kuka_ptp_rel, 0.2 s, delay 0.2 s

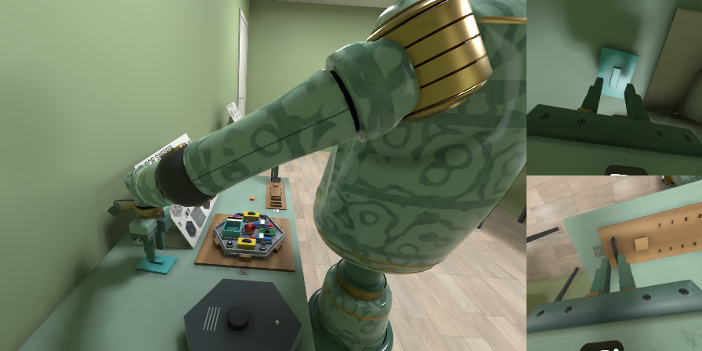R joints 54 59 -79 58 104 -71 -2, 435 -531 68, 0 -1 -100, -34 94 -1, 14. L joints 60 17 -80 49 90 -82 72, 533 179 49, 0 0 -100, 25 -97 0, 36. Torso joints 453. Base. Camera 81 569 512, 33 -86 -38, -92 -38 6

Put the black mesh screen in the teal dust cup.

R: PTP_REL {A1 -1.40, A2 -1.53, A3 0.20, A4 -2.22, A5 -0.46, A6 1.84, A7 -1.48}
R: GRIP(26.7)
L: PTP_REL {A1 0.05, A2 0.09, A3 0.00, A4 0.24, A5 0.02, A6 -0.11, A7 0.17}
